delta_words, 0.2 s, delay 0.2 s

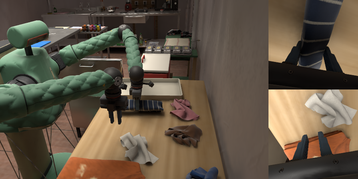R -107 564 802, 0 100 0, 96 0 -27, 24. L -8 686 1125, 0 100 -1, -10 0 -100, 49. Base. Camera 746, -2 46 89, 100 4 0

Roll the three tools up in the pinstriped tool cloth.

R right 0 L right 5 down 16 away 35 tipaway 0 close 4 B500500500
